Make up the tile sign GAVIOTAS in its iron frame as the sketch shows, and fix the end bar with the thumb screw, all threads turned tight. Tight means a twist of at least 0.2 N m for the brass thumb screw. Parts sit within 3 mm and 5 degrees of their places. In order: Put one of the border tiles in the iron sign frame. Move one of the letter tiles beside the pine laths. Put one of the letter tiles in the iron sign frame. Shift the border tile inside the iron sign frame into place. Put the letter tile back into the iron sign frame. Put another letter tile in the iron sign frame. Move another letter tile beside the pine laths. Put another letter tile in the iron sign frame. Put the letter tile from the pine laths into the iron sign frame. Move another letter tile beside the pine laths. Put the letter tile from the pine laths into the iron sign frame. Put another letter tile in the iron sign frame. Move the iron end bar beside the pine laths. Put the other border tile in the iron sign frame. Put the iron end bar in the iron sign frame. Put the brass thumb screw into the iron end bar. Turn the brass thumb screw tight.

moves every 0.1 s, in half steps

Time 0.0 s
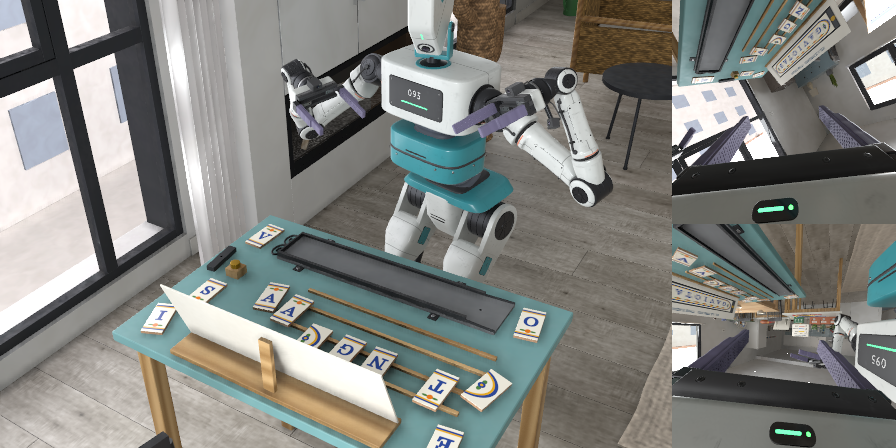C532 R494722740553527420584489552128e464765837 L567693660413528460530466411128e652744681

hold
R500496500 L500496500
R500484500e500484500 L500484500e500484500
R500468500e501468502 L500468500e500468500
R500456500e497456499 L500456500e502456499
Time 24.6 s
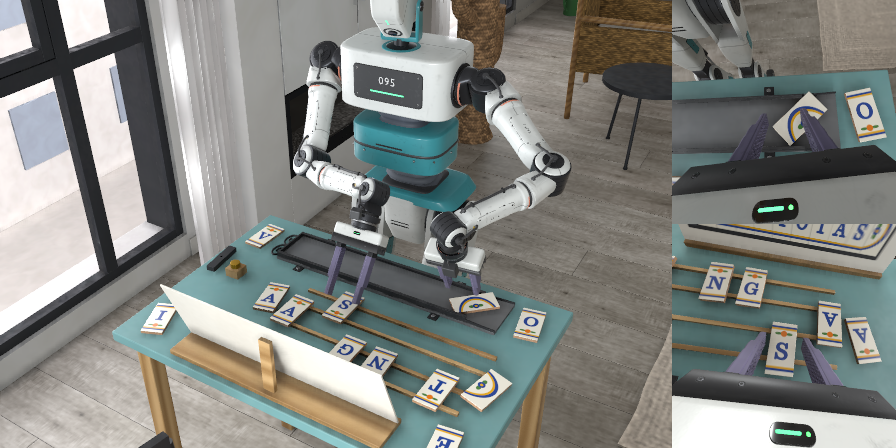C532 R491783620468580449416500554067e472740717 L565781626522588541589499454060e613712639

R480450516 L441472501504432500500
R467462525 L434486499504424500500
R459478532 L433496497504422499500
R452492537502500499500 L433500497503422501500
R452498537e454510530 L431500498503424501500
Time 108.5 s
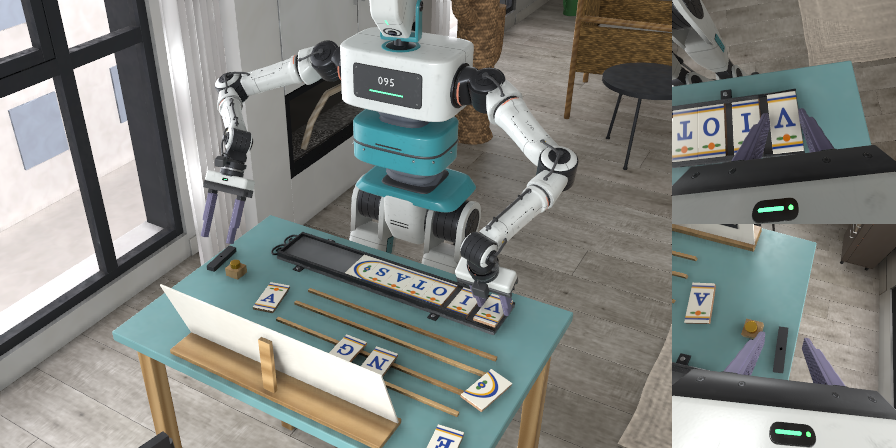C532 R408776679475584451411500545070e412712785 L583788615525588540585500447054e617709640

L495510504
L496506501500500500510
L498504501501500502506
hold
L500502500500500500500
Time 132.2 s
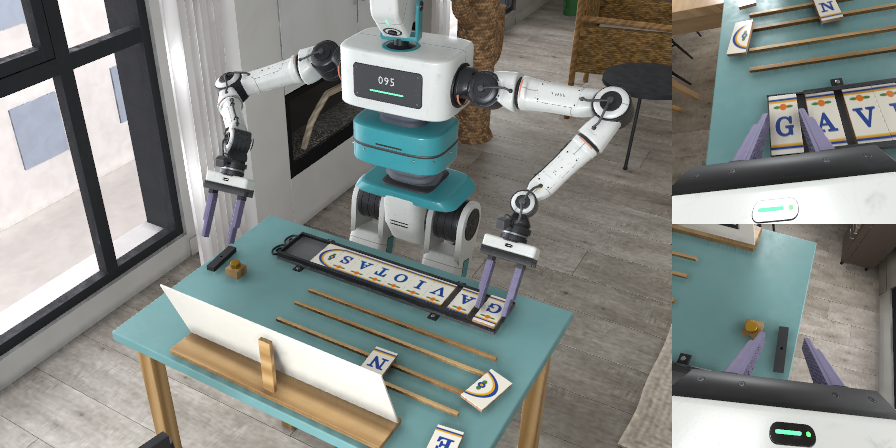C532 R408776679475584451411500545070e413712786 L580789611468579448415500553054e653685667

L496506501500498500510
L499502503500500500506
hold
L500500500
hold
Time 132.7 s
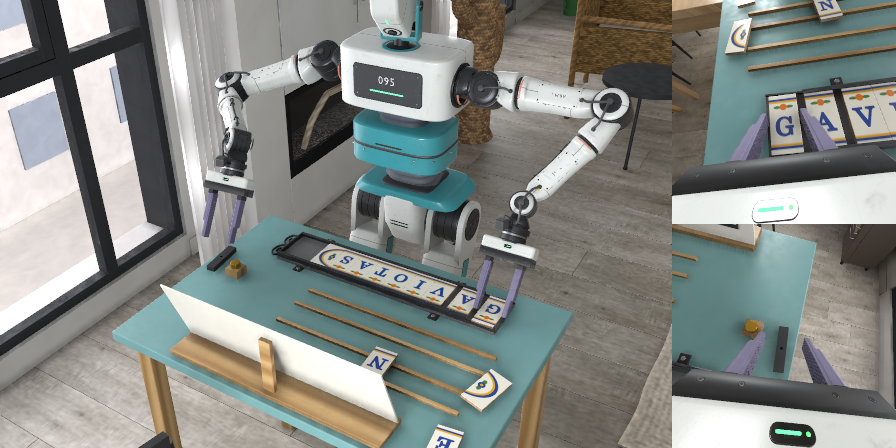C532 R408776679475584451411500545070e413712786 L580789611468579448415500553060e653685667

L493500505
L485500510
L476500515
L469500520
L460500524
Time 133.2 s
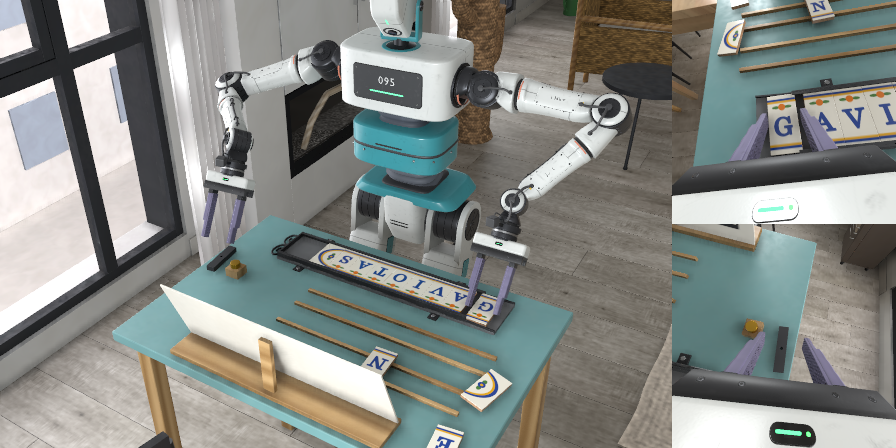C532 R408776679475584451411500545070e413712786 L574790615468579448415501553060e652688666

L455500528500500500500
L459500528
L464500524
L472502517
L481502511
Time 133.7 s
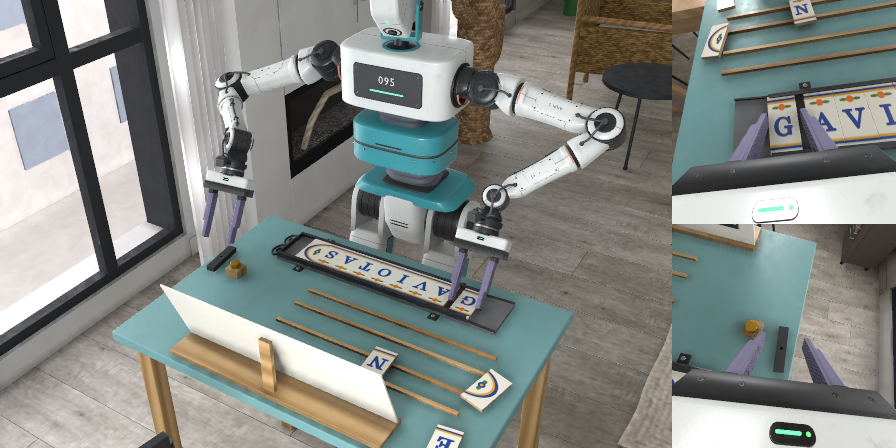C532 R408776679475584451411500545070e413712786 L565790621469579447415501552060e650696663

hold
hold
hold
R499502498500500500472 L498488501
L499472498
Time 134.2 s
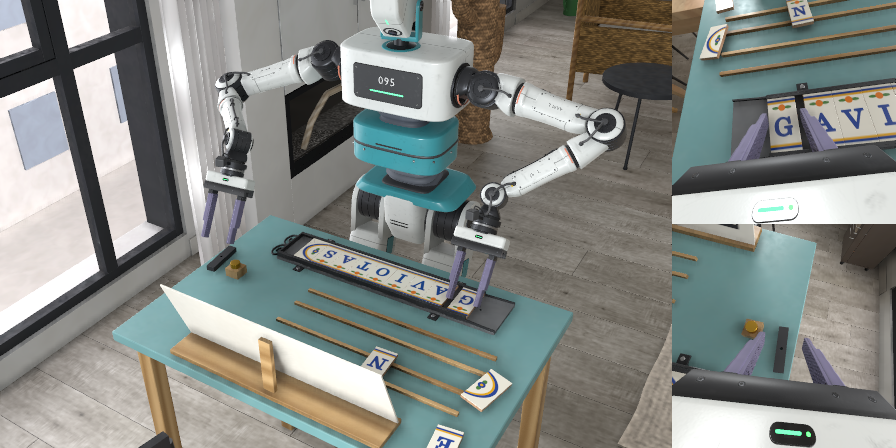C532 R408776679475584451411500545070e413712786 L564788621468579448415501553060e650696663

R499506498 L499456485501502502500
R500510500 L503450467501502502506
R500514500 L502464437501506502500
R500516500 L503484411503508501500
R499514498 L503494399503508503500
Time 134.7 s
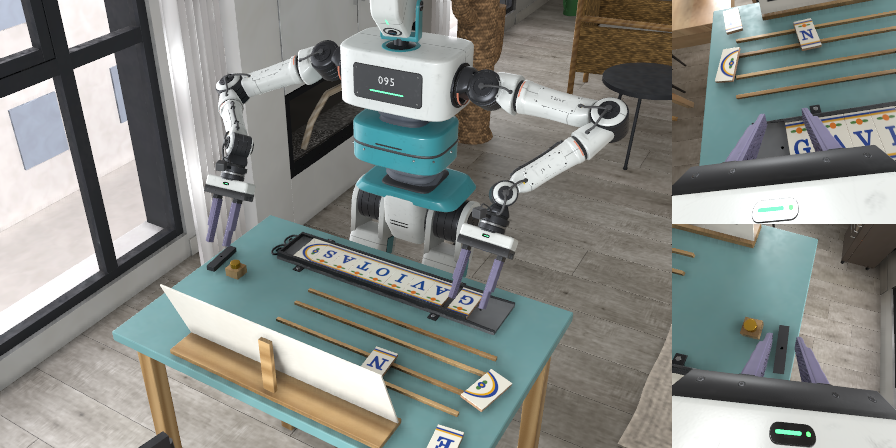C532 R408779679475584451411500545042e413713785 L565779608465580450417499556066e651691664

R500512500 L502496397501508504500
R500510500 L504498398501508504500
R500508500 L503500401501508504500
L503500401501510502500e469530469
R500502500 L505500400501510502500
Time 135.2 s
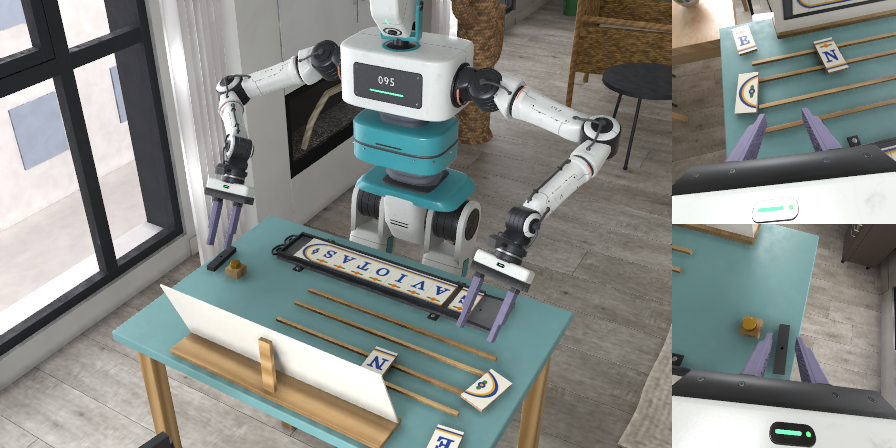C532 R408781679475584451411500545042e413714785 L565779577458579456423495563066e645699658

L504498398501508502500
L504502402501508502500
L504500413501506502500
L504502426500506500500
L504504441500504500500
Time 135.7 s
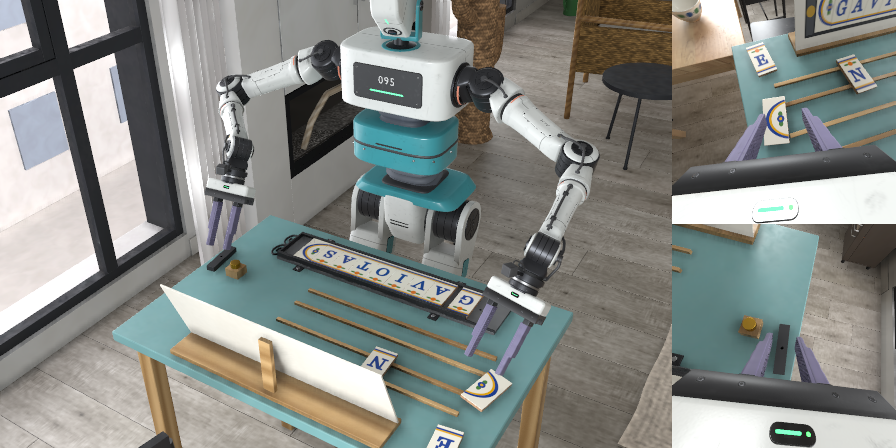C532 R408781679475584451411500545042e413714785 L566778554453579460427492568066e630709647

L503506456500502500500
L503508473500502500500
L502508489
hold
hold
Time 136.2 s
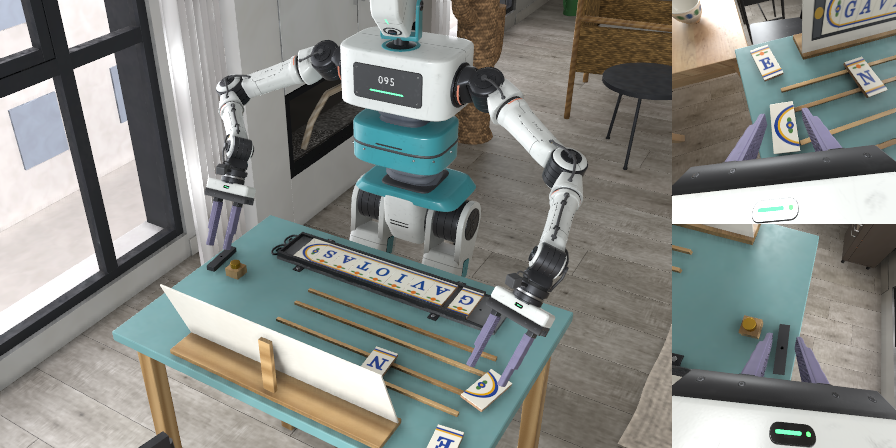C532 R408781679475584451411500545042e413714785 L566780548452579461429491570066e622712644

hold
hold
hold
R500510500 L499512498
R501522502500498500500 L501522497
R501532502 L500530500
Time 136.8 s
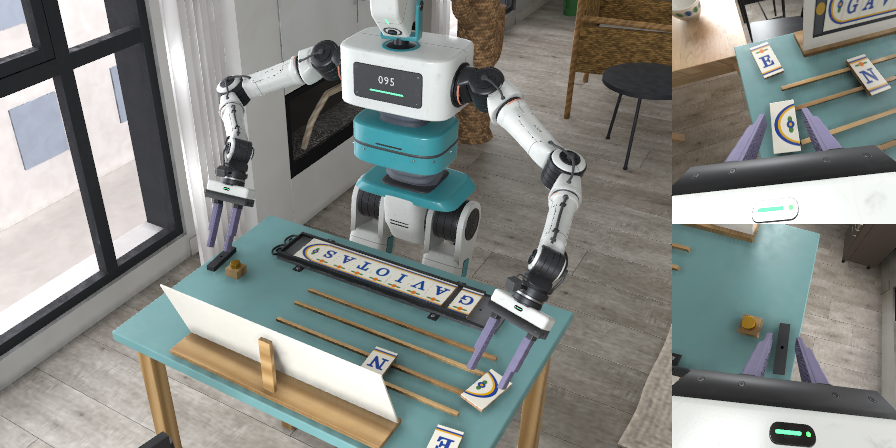C532 R408784679475584451411500545042e414714785 L566782548452579461429491569066e621713644

R500534500 L500534500499500498500
R502530499 L500532500
R500524500 L502526499
R500516500 L500516500
R500508500 L500508500
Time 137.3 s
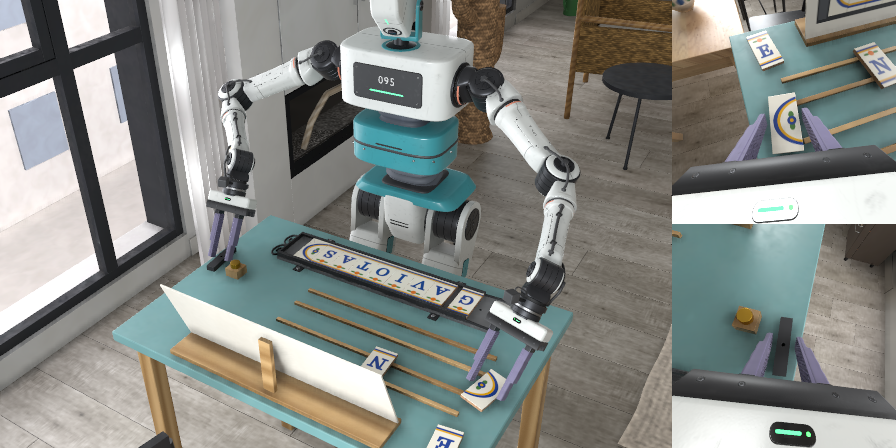C532 R408791679476584451410500545042e415717784 L566790548453579461429492570066e619716644

hold
hold
R500500500500500500472 L500500500500500500479
hold
hold
hold
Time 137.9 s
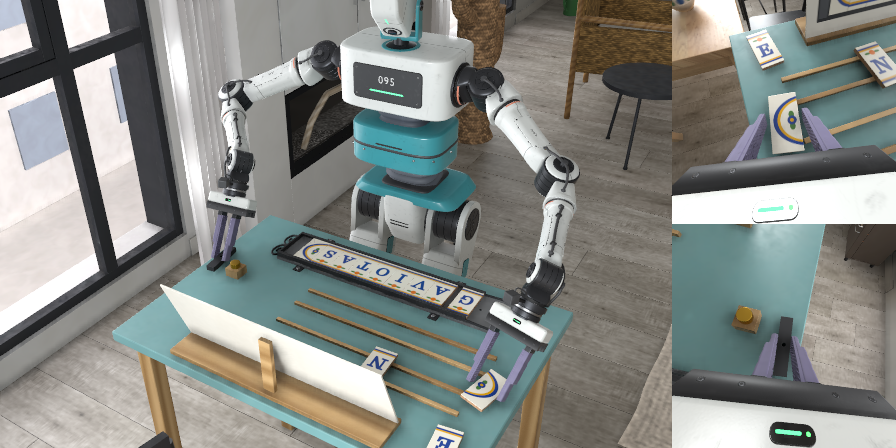C532 R408791679476584451410500545023e415718784 L567790548453579461429492569058e618717644

hold
hold
R500498500 L499498498
R500486500 L500492500
R500470500 L500480500
R501448497 L501466504
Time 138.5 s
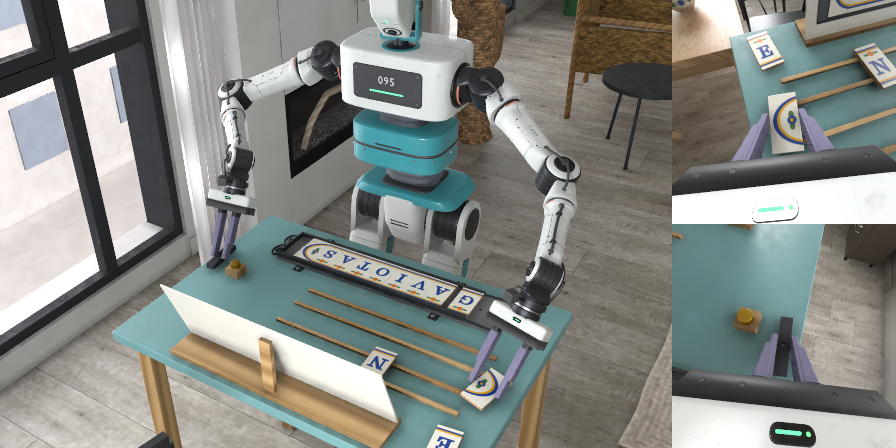C532 R408790679476584451411500545023e414717785 L566789548453579461429492569054e619716644

R509436495 L504458509
R534446477500502500500 L507458525500498500500
R560466456 L510464543500496500500
R577484443501502502500e508532424 L513480557499496498500
R583494441500502500500e514534418 L513494563499496498500
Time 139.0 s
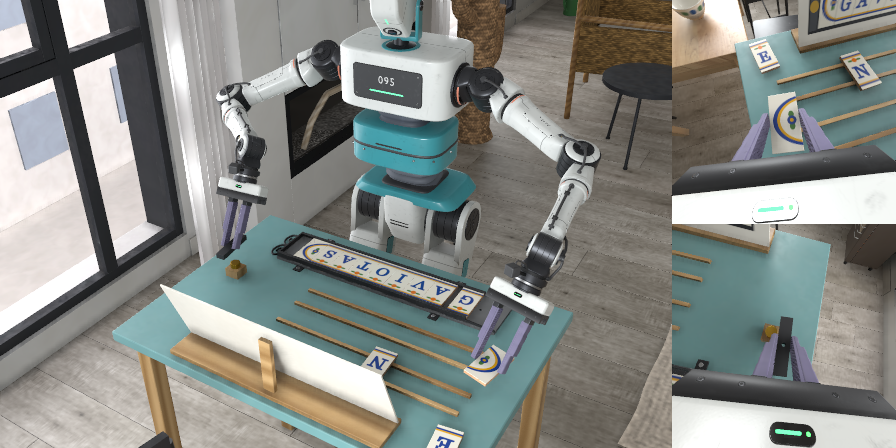C532 R420778671475584452411499546023e414719775 L569779556455579459426494567054e633708649

R583498441498504501500e522538417 L514500565499494498500
R583500443e529536417 L514500567
R583500443499502498500e535532416 L514498565502496499500
R583498441499502498500e541526414 L514500565501494497500
R583498441498502501500e547522414 L514500565499494498500
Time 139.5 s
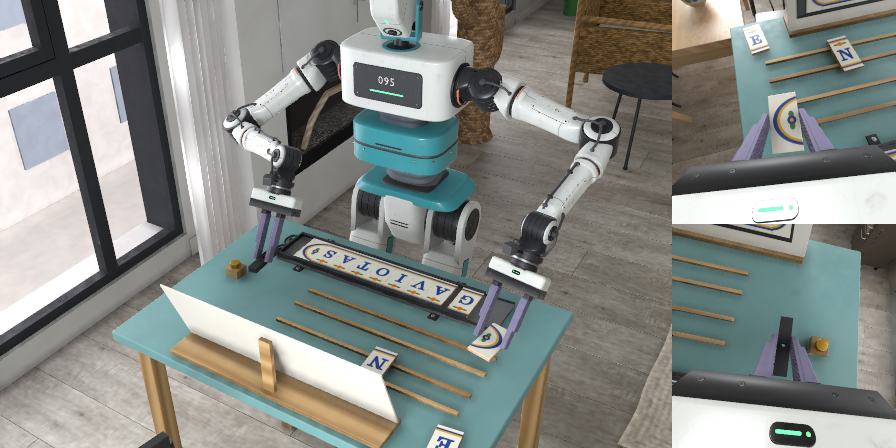C532 R443778654473584453413500549023e423728751 L573779574460580456422496563054e645698658

R583498443498502501500e552518416 L514500565499496498500
R583498443499502498500e555512419 L514500565501496497500
R583498441499502498500e560508422 L514500565501494497500
R583498443500502500500e566504426 L514500565499494498500
R581498444498502501500e570500431 L514500565499494498500
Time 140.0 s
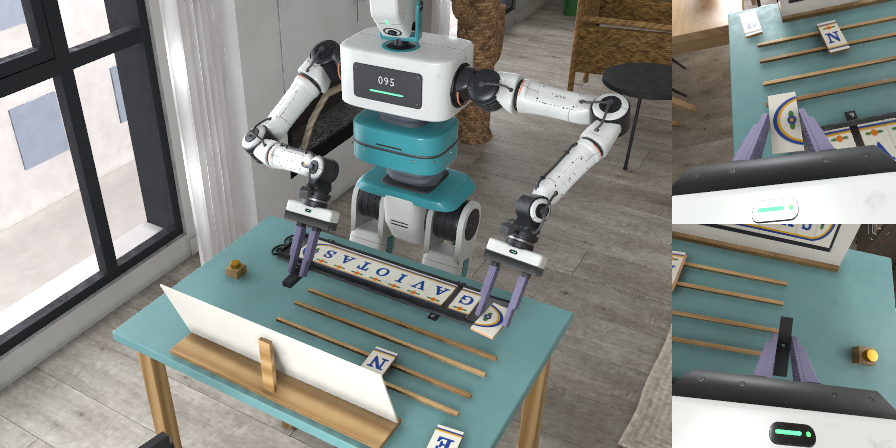C532 R466778638472584454414499551023e439731728 L577779593464580453419498559054e652687666

R581506444498502501500e574498436 L516504565501494497500
R580514445497502499500e577498443 L515508563501494497500
R572520452497502499500e570498454 L512512555
R558524461 L511514545500496500500
R543524471 L507518531
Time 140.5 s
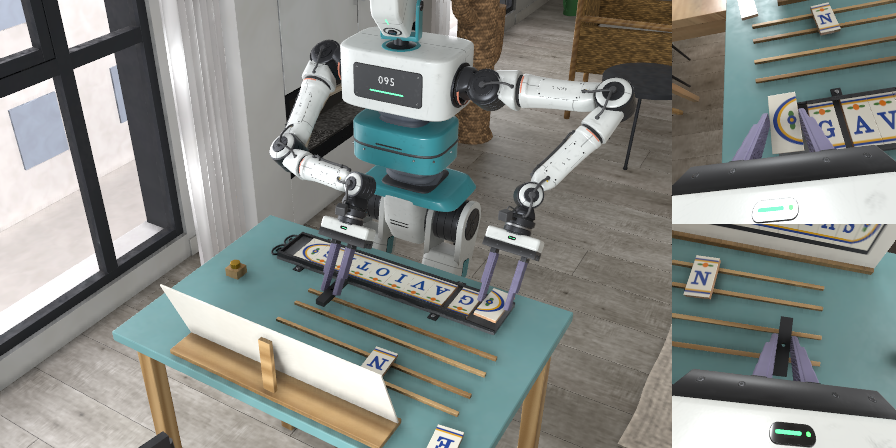C532 R486782624470584454415500553023e459730714 L581781608468581451416500555054e655681670

R528524479499500498500 L503518520499498498500
R514520491 L502516510
R506512498500500500500 L500510504
R502506499
hold
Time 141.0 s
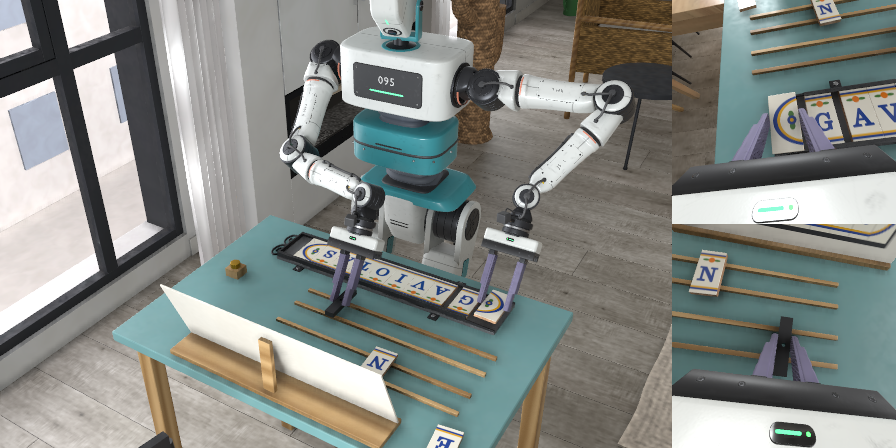C532 R490787621471584454416500554023e465731712 L581785611469581450416501554054e654682670

hold
hold
R498504501500502500500 L500508500499500496500
R498508501 L501516502498500494500
R498510501 L499518503498500494500
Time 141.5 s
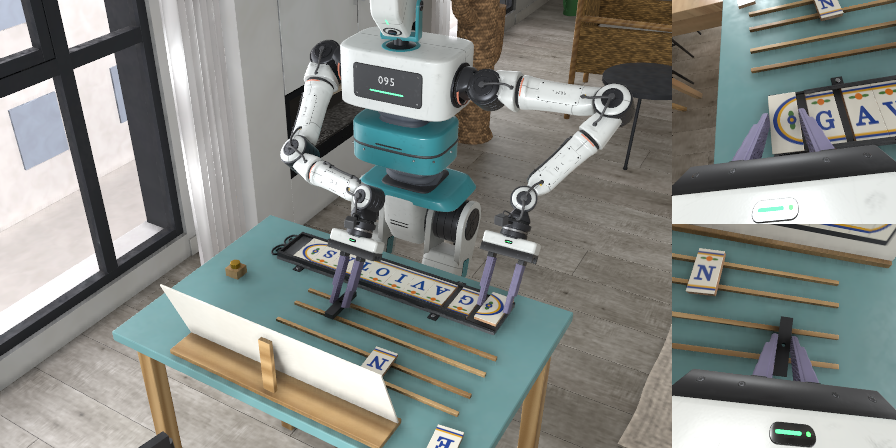C532 R490788621470584454416500554023e465731712 L581787611471581450416503554054e654684669

R498508501 L495516504
R500506500 L495512504499498498500
R500504500500502500513 L497510503499500498510
L499506503500500500506
L500502500
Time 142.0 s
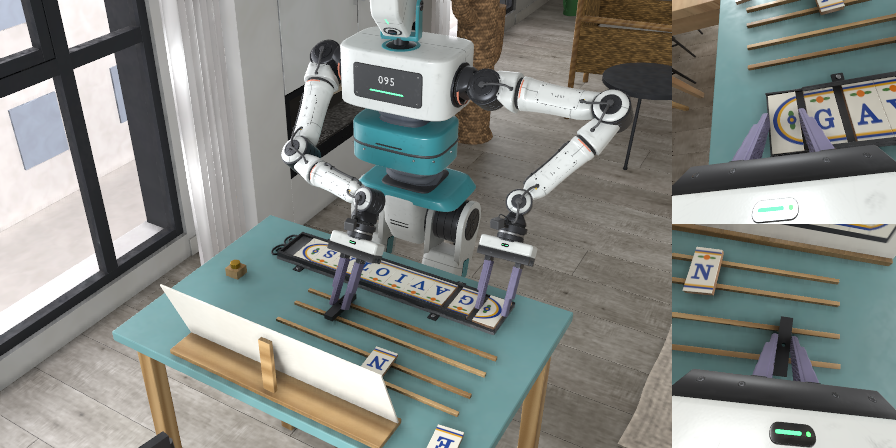C532 R489789621470584454416500555023e466732712 L580789612472581449416505553054e653687667

hold
hold
hold
R500500500 L496502501
L489502506503500503500
L481502511505500509500
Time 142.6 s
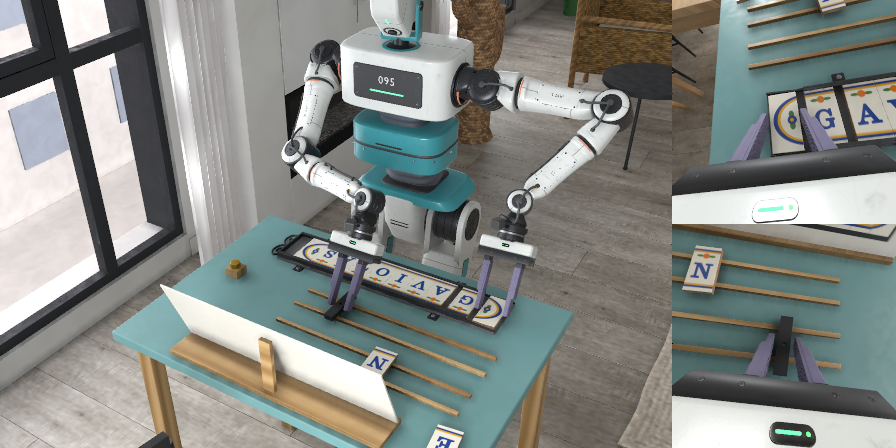C532 R489790621470584454416500555036e466732712 L580789612472582449415504553059e653686667

L465502522
L450500532
L434502542
L420502549
R494500502 L423506546
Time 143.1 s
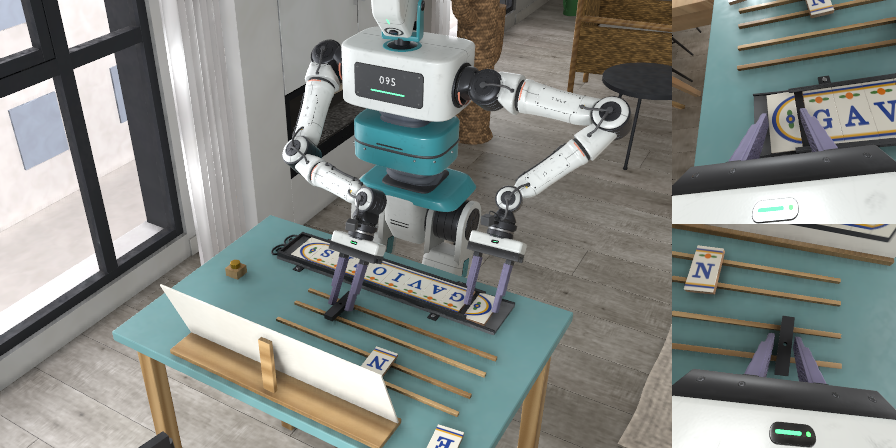C532 R490790621470584454416500555036e466732712 L575789616472581449415503552060e651691665

R498500501 L470502518
R504500499
L494500502
L496500501
hold
R500498500
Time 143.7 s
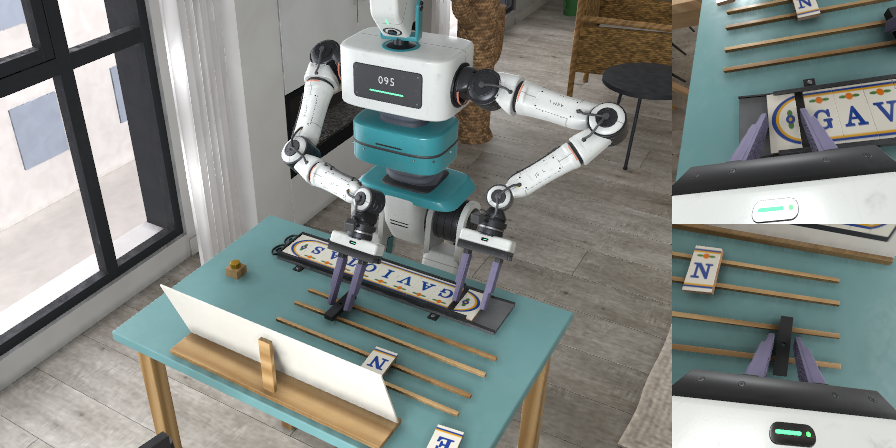C532 R489790621470584454416500555036e466732712 L568790620470581450415501553060e650693664

R500486500 L496492501
R498470501 L496480501
R489452506 L494464500
R478442517500500500534 L487454500501502502482
R451454535e439492521 L474456499
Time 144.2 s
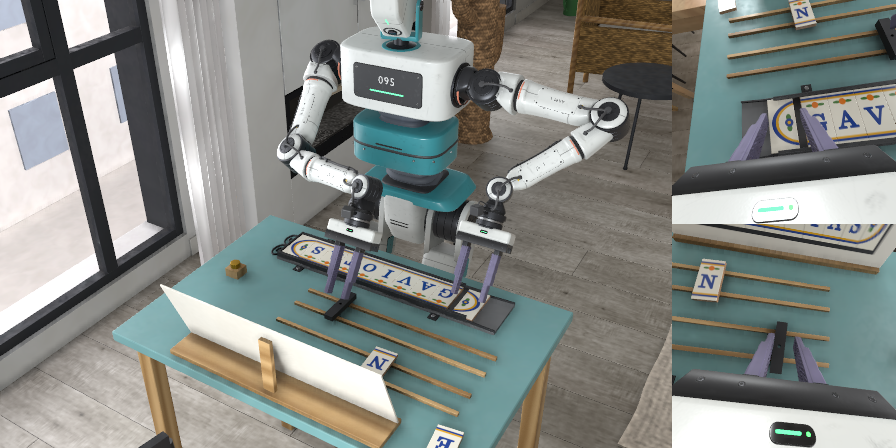C532 R487780623470584454416500555036e461730713 L567783620469582451416500554060e651690665

R427476551e419502541 L453464500500500500500
R414492560e417510557 L440478499
R412500563e420510566 L434492499
R412502563501500502500e424504571 L431498498e452554456
R413502565e428500576 L430500501
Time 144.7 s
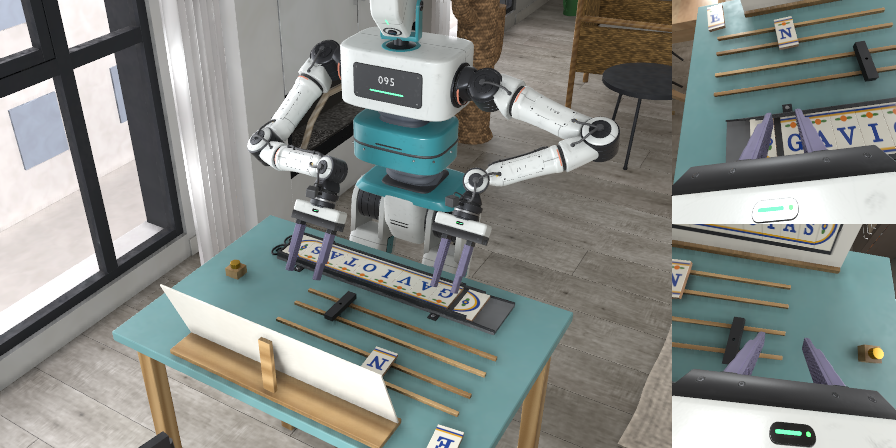C532 R465776638470583454416500554070e439731728 L551778620469582451416500554042e643701657

R413502565e434496580 L432500500500500500500
R412502563500500500500e439492583 L432500500
R412502563e442486586 L431500498
R412500563 L430500501500500500500
R412500563 L432500500
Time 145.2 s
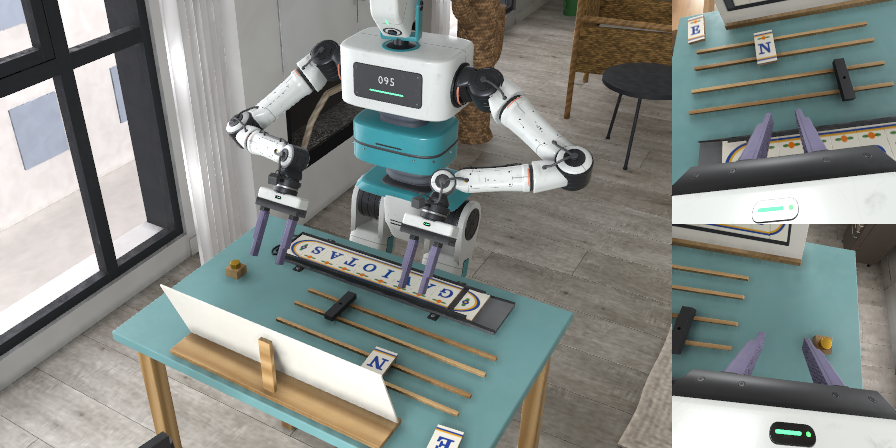C532 R441776656470583453416500554070e423728752 L531778620469582452416500554042e626714647

R412500563 L432500500
R412500563 L432500500
R414502562 L430500501500500500500
R414502562e477452586 L430500501e427516482
R412500563 L432500500
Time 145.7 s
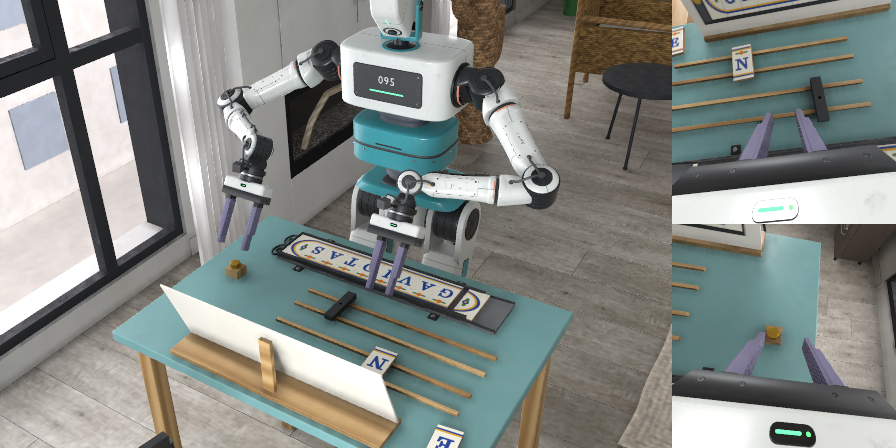C532 R419777672470583453416500554070e414718777 L514778620470582452416500554042e607722642

R412498563 L432500500502500499500
R414500562 L434500501
R424500554 L440500499
R435500548501498502500 L449500500
R448500539 L460500500
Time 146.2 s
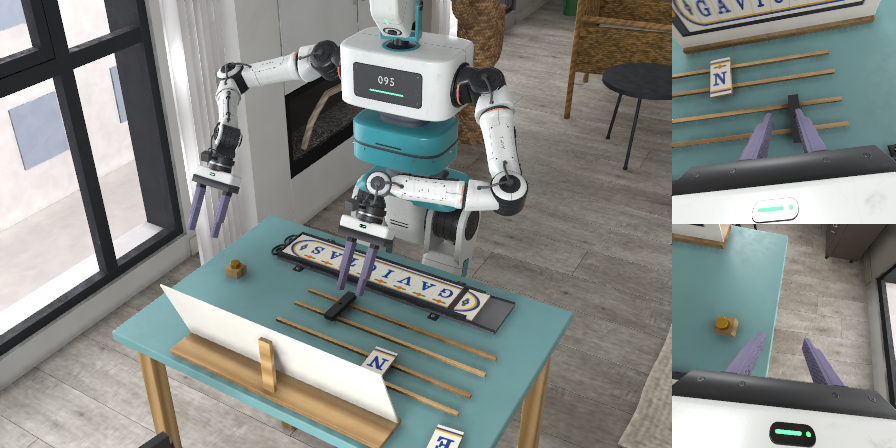C532 R397776688470583453416500554070e413706795 L496778620470583453416500553042e589725641

R461500527 L468500499
R475500518 L480500499
R485500510 L489500500
R495500504
L498500501
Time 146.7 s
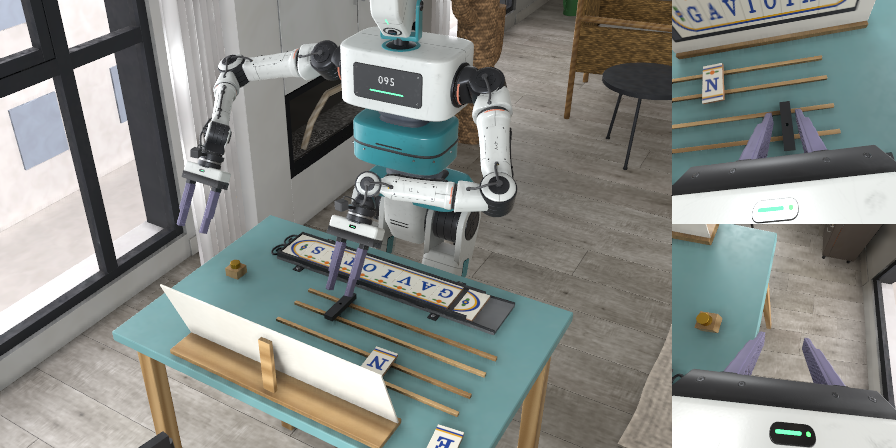C532 R388776694470583453416499554070e414703799 L490778620470583452416500554042e584725641

hold
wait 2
L501510502500502500500
L501520502
L500528500
L498532501500502500500
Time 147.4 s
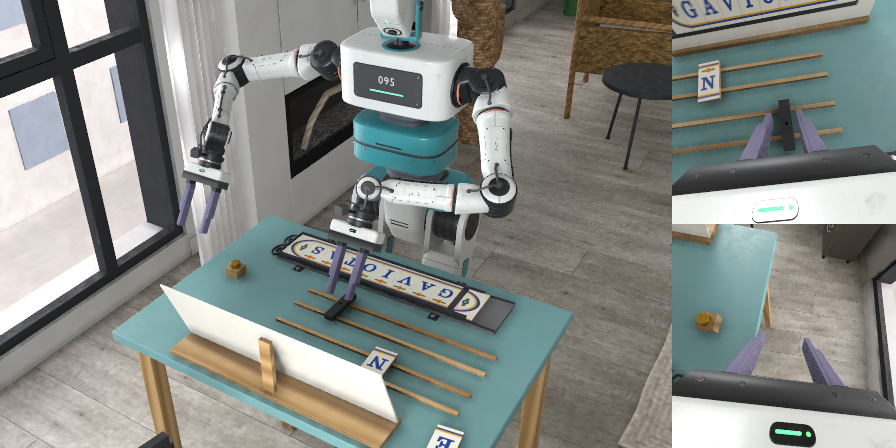C532 R388776694470583453416499554070e414703799 L490782620470583453416500554042e584727642

L499530503e501506504
L499524503e501502502
L500514500
L500510500
hold
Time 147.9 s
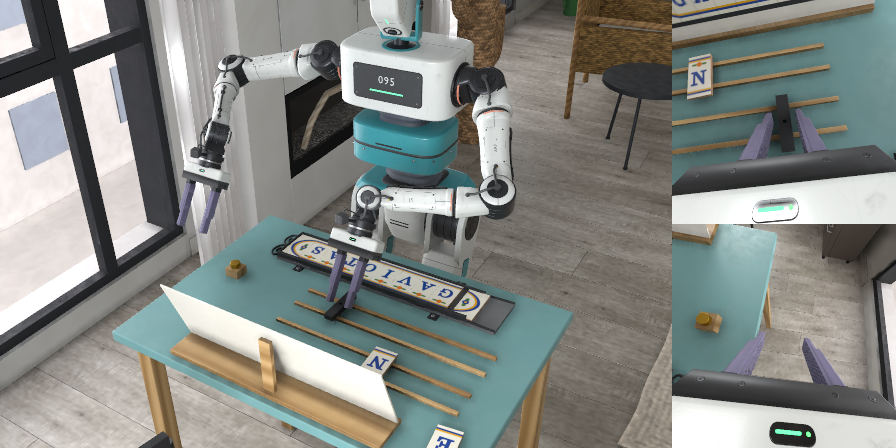C532 R388776694470583453416499554070e414703799 L489788621469583453417500555042e584728643

hold
L500498500500500500472
hold
hold
hold
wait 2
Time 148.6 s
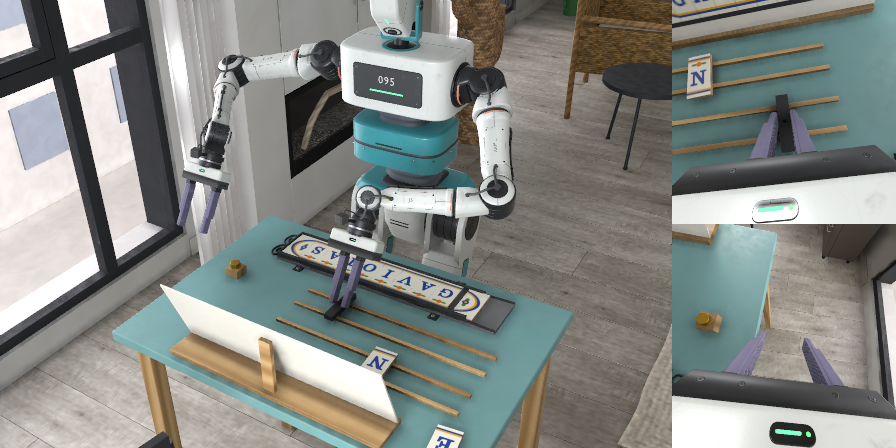C532 R389776694470583453416499554070e414703799 L489788621469583453417500555023e584728643

hold
L502488499
L504472499
L522458496
L548456497
L576470493
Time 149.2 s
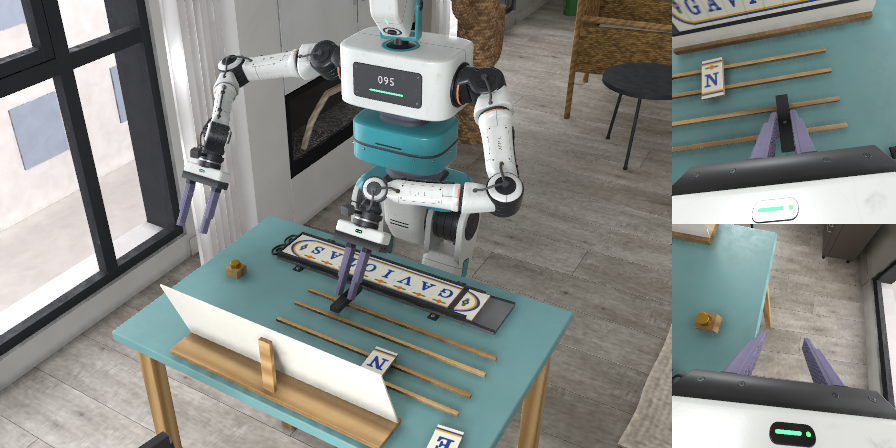C532 R388776694470583453416499554070e414703799 L495780620469583453417500555023e590725641

L597488491
L607498490e607472507
L607498490e607462513
L607500490
L605500490
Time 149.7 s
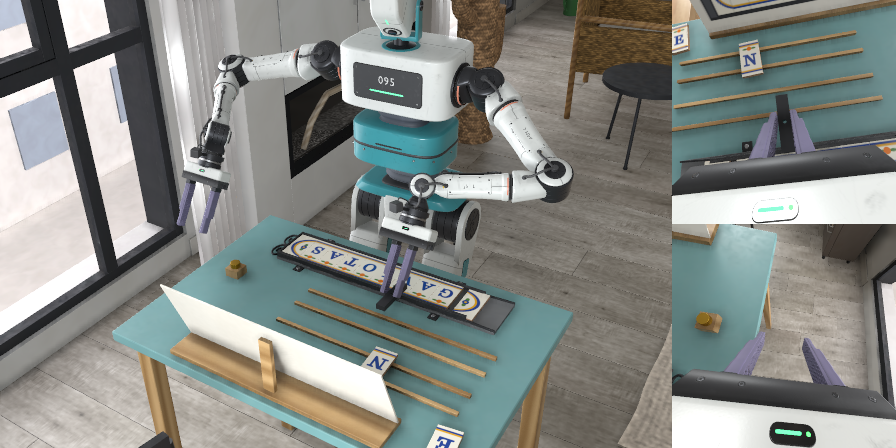C532 R388776694470583453416499554070e414703799 L523779617469583453417500555023e619717644

L607500490
L607498490
L607498490500498500500
L607498490
L608500492
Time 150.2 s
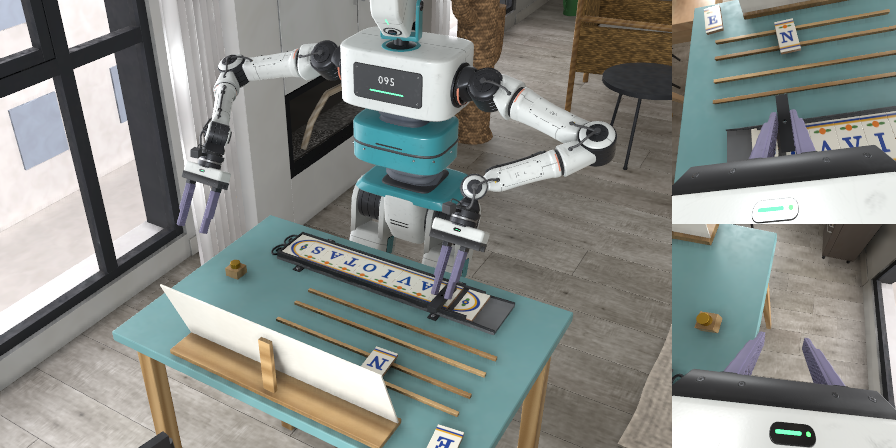C532 R389776694470583453416499554070e414703799 L553779614469583453416500555023e645699657

L604500493
L593502491
L580506491
L560516495
L541520495499498498500
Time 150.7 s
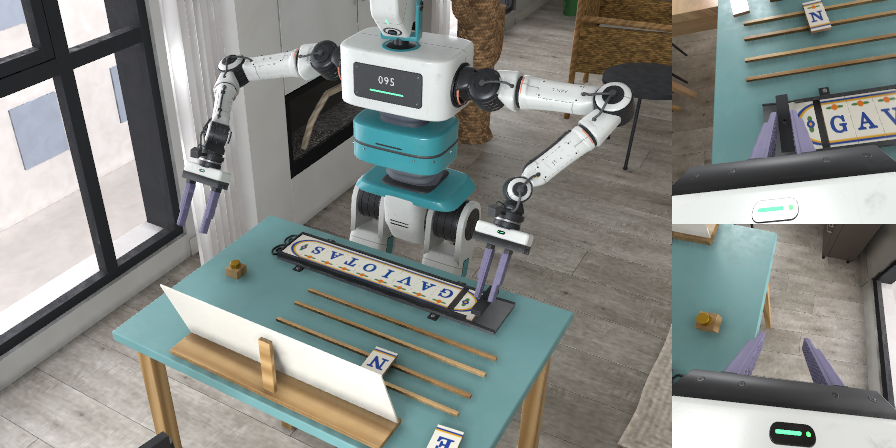C532 R388776694470583453416499554070e414703799 L577781612469583453416500555023e654683670

L521520499
L506512500
L500506500
hold
hold
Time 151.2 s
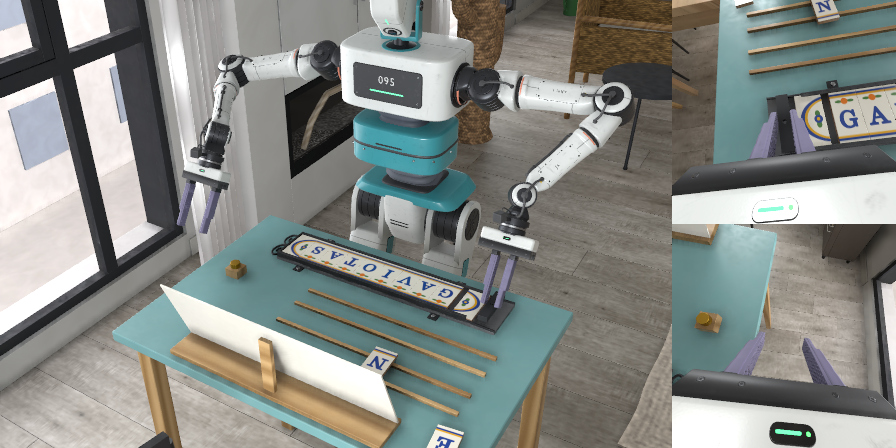C532 R388776694470583453416499554070e414703799 L579784612470583453416501554023e654683669

L501498502
hold
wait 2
L500506500500502500500
L499512503
L499512503
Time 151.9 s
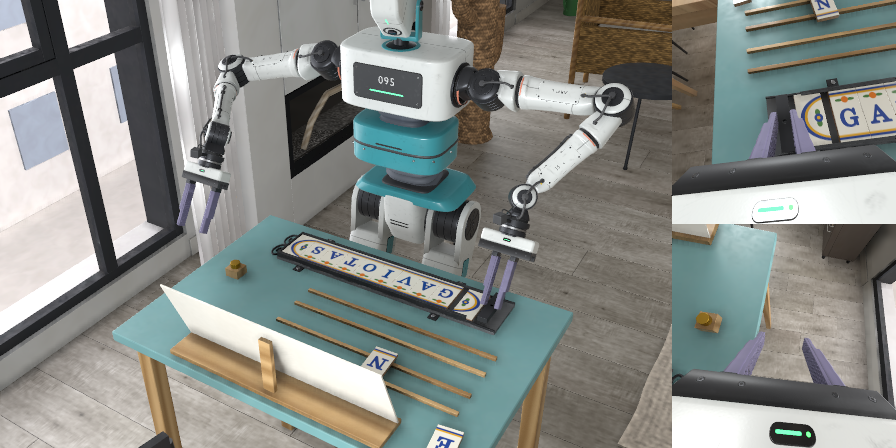C532 R389776694470583453416499554070e414703799 L579786612470583453416500555023e654684669

L501508502
L497504503
L490500508
L481498511
L478498515
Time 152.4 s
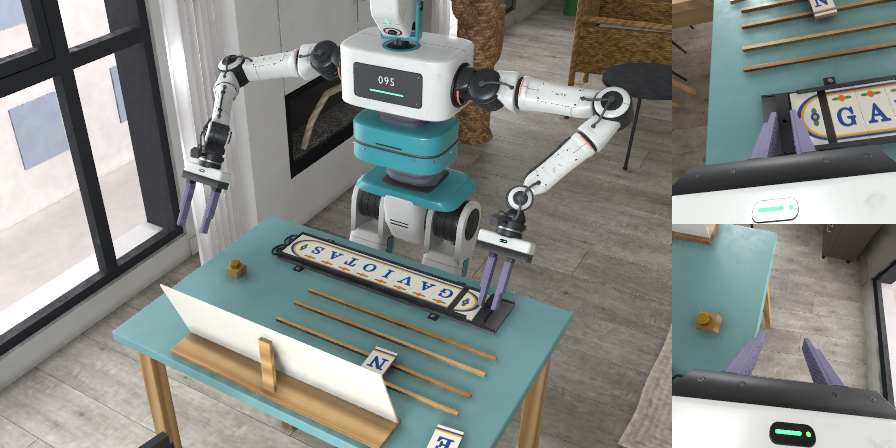C532 R389776694470583453416499554070e414703799 L578787613470583453416501555023e653686668

L481498511
L486500509
L491502505
L497504503
hold
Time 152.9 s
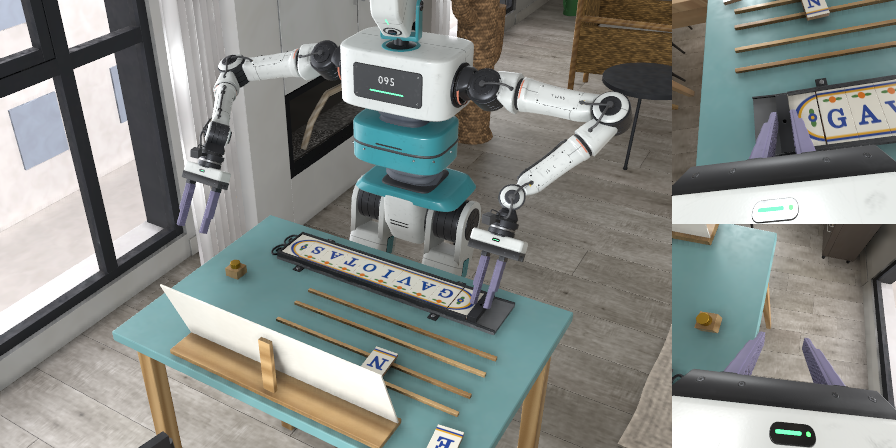C532 R388776694470583453416499554070e414703799 L574788616470583453416501555023e652688666

hold
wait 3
L500500500500500500510
L500500500500500500509
hold
hold
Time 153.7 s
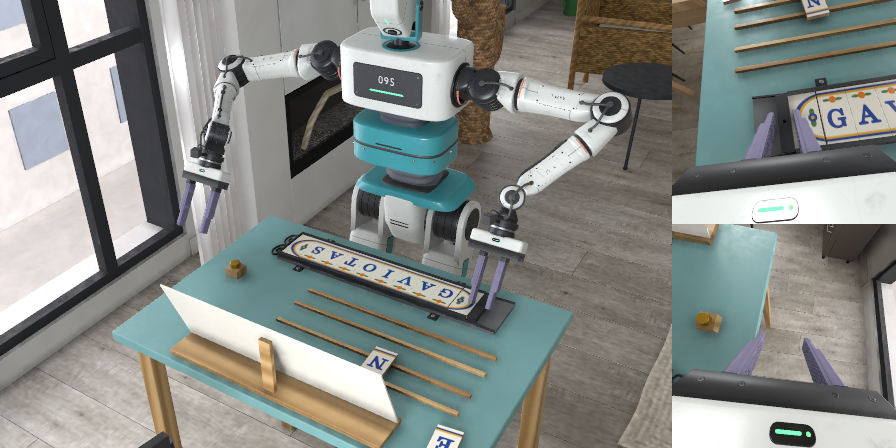C532 R388776694470583453416499554070e414703799 L574788616470583453416500555033e652688666

L500494500
L500480500
L494462502
L483446506498502501500
L456450514498506501514
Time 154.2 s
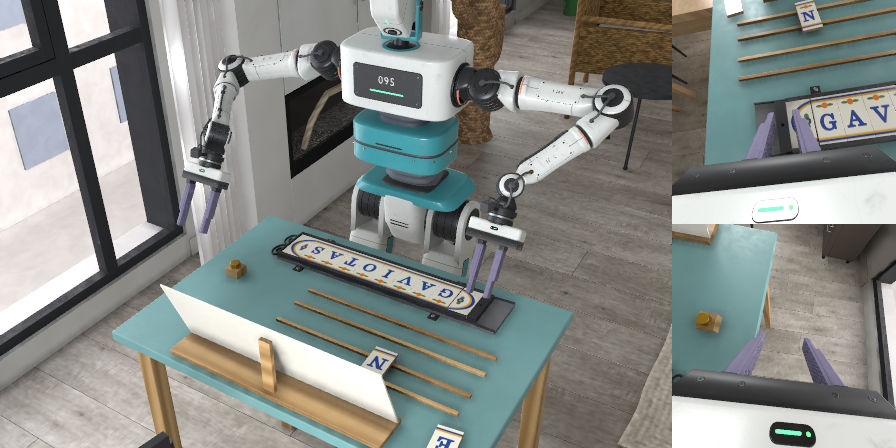C532 R388776694470583453416499554070e414703799 L572780616469583453417501555032e654684668

L423468522500510500500
L404486528501514502500
L398496530499514503500
L397500532498514501500e445570444
L396500530498514501500
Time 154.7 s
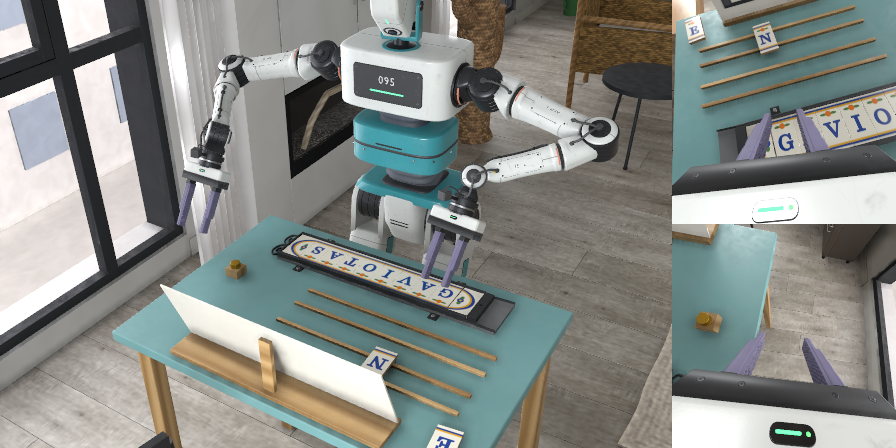C532 R389776694470583453416499554070e414703799 L544775625463582456425501566046e644700657

L396498530497514503500
L397500532499514503500
L397500532499514503500
L397500532499514503500
L399500532498514501500
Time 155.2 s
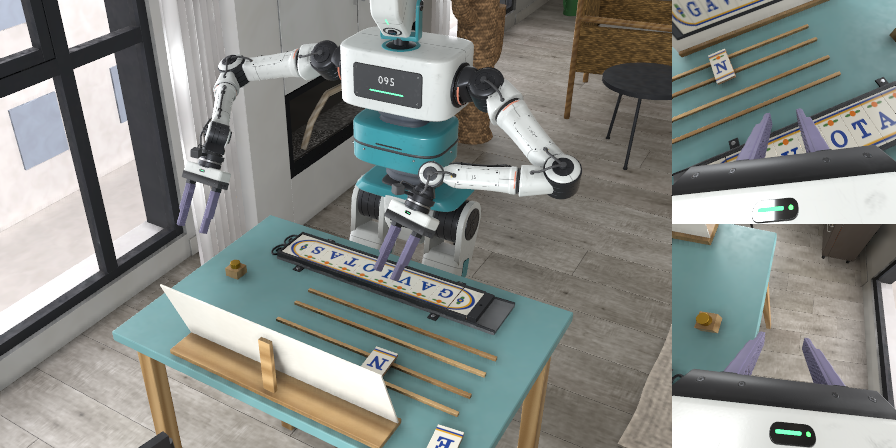C532 R388776694470583454416499554070e414703799 L516775634456581461434500575046e622717646

L399500532498514501500e405536476
L397500532499516503500e406528482
L397500532499514503500e406524488
L397500532499514503500
L399500532499514503500
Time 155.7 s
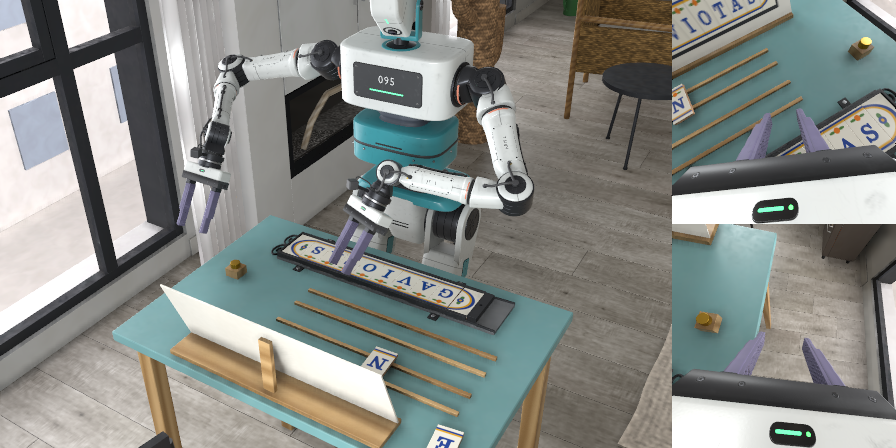C532 R388776694470583453416499554070e414703799 L487776643450580466445501583046e594725641

L399498532499514503500
L399498532499514503500
L397500532499514503500e412500510
L397500532499516503500e413494513
L399500532501516502500e418494520
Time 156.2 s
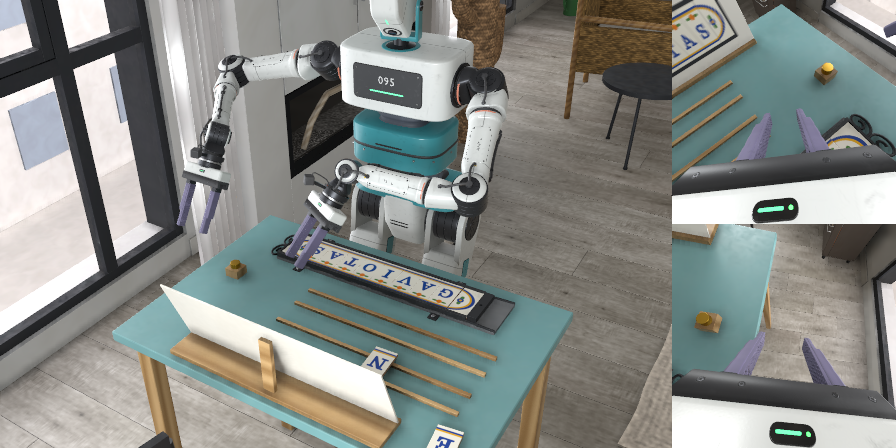C532 R388776694470583453416499554070e414703799 L458776652445579473457501590046e569727644

L399498532501514504500e421494528
L399500532500514504500e420492532
L399500532499514503500e420488536
L404500529499514503500e425486539
L415498525500512504500e436484539
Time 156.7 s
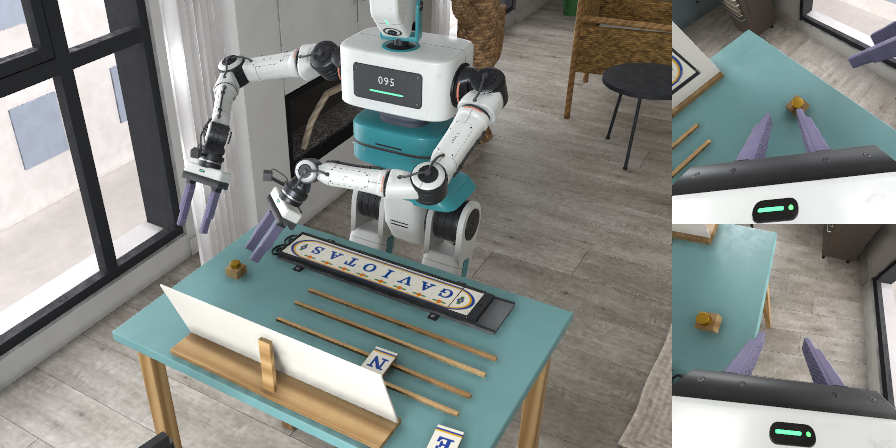C532 R388776694470583453416499554070e414703799 L431776661440578480469501595046e546724654

L433500521501510504500
R500500500 L448500515501508502500
L463500510
L476498505499502503500
L490500502
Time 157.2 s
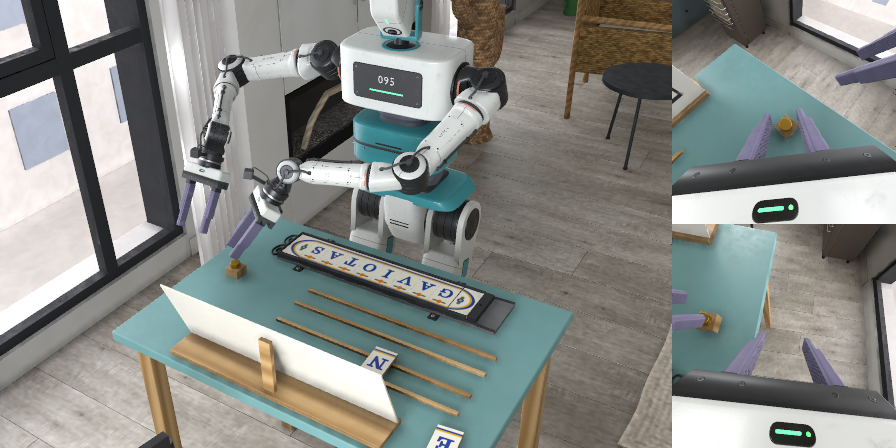C532 R388776694470583453416499554070e414703799 L420775664438577483474500597046e535721662

hold
hold
L500500500
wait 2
L499510498
L499520498
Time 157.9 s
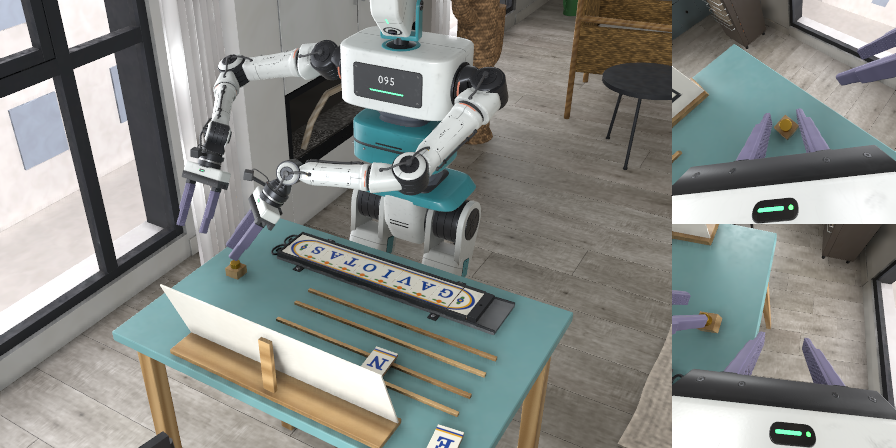C532 R388776694470583453416499554070e414703799 L419777664438577483474500597046e535721662

L500530500
L500534500
L501530497
L500522500
L500514500
